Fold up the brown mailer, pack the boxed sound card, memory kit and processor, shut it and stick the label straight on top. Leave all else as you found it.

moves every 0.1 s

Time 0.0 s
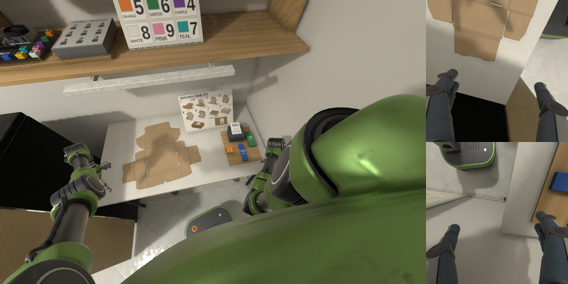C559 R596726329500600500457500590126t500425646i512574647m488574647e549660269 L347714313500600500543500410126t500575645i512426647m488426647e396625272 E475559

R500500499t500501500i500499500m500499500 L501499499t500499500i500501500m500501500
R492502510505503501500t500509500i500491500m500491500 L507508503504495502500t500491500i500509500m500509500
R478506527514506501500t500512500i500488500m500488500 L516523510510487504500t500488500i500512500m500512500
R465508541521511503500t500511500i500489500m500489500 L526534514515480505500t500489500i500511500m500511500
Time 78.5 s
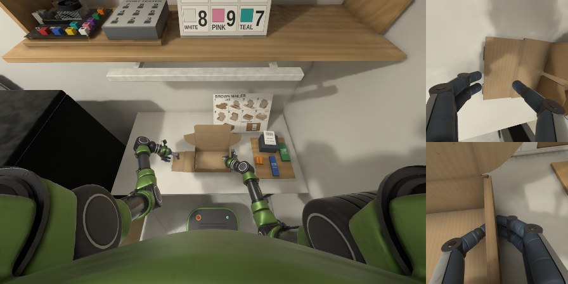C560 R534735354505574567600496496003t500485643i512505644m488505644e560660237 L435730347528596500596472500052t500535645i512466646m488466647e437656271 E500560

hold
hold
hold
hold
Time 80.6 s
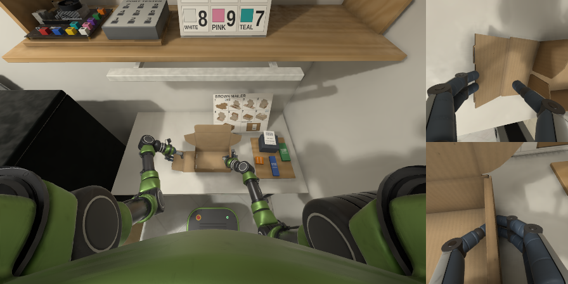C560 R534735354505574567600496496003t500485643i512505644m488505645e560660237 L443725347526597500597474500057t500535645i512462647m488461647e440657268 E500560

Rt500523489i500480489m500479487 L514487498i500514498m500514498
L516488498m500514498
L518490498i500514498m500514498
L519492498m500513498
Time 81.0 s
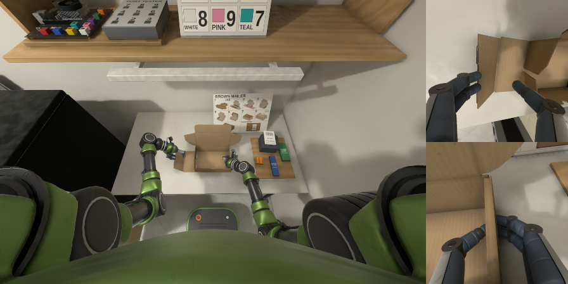C560 R534735354505574567600496496003t500485643i512505644m488505644e560660237 L447720348526597500597474500053t500535645i512466646m488465646e442658266 E500560

L516495498i500511499m500512499
L499498498
L479501499i500503501m500504501
L463511499i500499501m500500501
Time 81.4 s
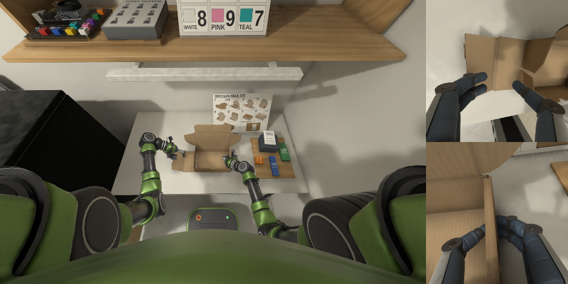C560 R534735354505574567600497496003t500485643i512505644m488505644e559660237 L445719347527596500596473500043t500535645i512475645m488476645e441658266 E500560

L459521499i500494501m500493501
L468534498i500492501m500491501
L481540499i500492501m500492501
L492530499
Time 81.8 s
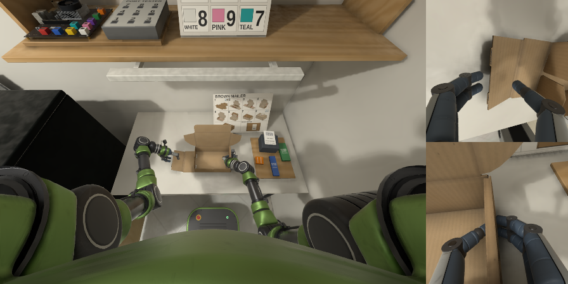C560 R534735354505574568600496497003t500485643i512505644m488505644e560660237 L435730347528596500596472500051t500535645i512467647m488467647e437656271 E500560

L497515499
hold
L500500499m500499500
hold
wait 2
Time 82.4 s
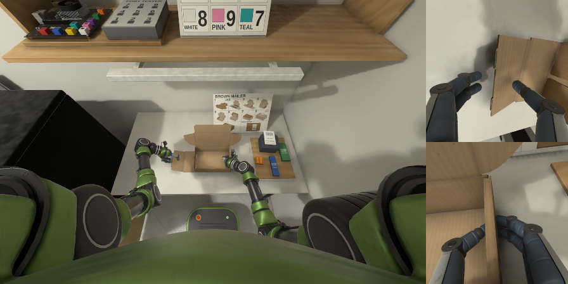C560 R534735354505574568600496496003t500485644i512505644m488505644e560660237 L434733347527596500596473500052t500535645i512466647m488466647e436655273 E500560

L504504499
L508508499
L516508499
L522503500
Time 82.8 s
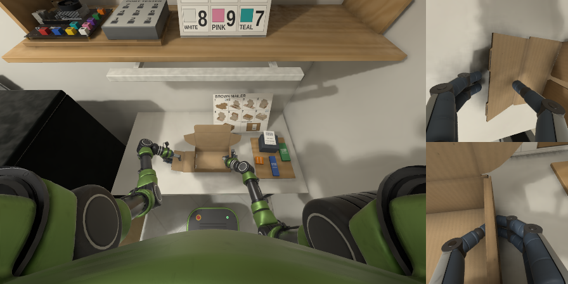C560 R534735354505574568600496496003t500485644i512505644m488505644e560660237 L438735347527596500596473500052t500535645i512466647m488466647e436655273 E500560

L525493499502500498500
L524484499505500496500
L520474499509500496500
L516466499511500497500
